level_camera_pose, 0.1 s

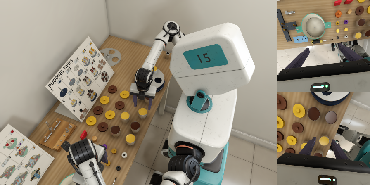R 29 1034 678, 0 100 0, 98 0 -22, 68. L -157 862 239, 0 100 0, 38 0 92, 128. Base. Camera 1123, 0 80 60, 100 -1 0
R507759419500600500598500478068 L461716310500600500538500592128 B500500500

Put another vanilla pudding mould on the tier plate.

R507762416500600500597500478068 L461715310
